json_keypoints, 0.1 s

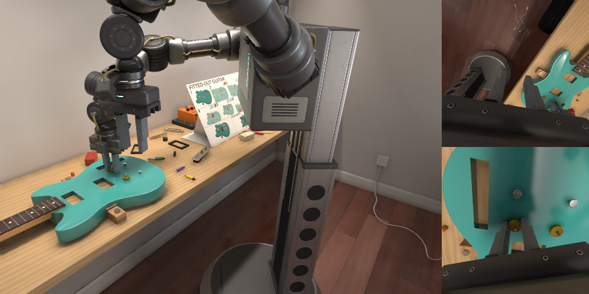R 572 20 64, 0 0 -100, -95 31 0, 22. L 401 351 309, 0 0 -100, 92 -38 0, 31. Base. Camera 255 898 560, -5 -90 -43, -100 5 3
{"right": {"points": [571.6, 20.7, 184.4, 591.9, 13.9, 64.5, 552.2, 26.7, 64.3]}, "left": {"points": [401.1, 350.5, 428.7, 424.2, 341.0, 308.6, 377.3, 360.5, 308.8]}, "base": [0.0, 0.0, 0.000]}

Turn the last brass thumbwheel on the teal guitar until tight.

{"right": {"points": [570.5, 20.8, 184.2, 583.6, 6.2, 64.3, 557.9, 34.0, 64.1]}, "left": {"points": [400.5, 350.2, 428.9, 423.6, 340.7, 308.8, 376.7, 360.2, 309.0]}, "base": [0.3, 0.0, 0.000]}
